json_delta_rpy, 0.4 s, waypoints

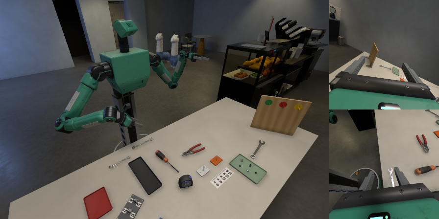R 437 -187 172, 9 75 -65, 99 -11 1, 60. L 421 514 456, 100 4 -7, 6 -97 23, 110. Base. Camera 1152 -581 785, -63 56 -54, 67 74 -2

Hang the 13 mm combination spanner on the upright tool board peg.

{"right": {"position": {"x": 10.4, "y": -29.0, "z": -94.3}, "rotation": {"roll": -9.4, "pitch": 1.8, "yaw": 0.2}}, "left": {"position": {"x": -0.2, "y": -0.1, "z": 0.1}, "rotation": {"roll": 0.0, "pitch": -0.1, "yaw": 0.0}}, "base": {"forward": 0.0, "left": -0.1, "turn_left": 0.0}}
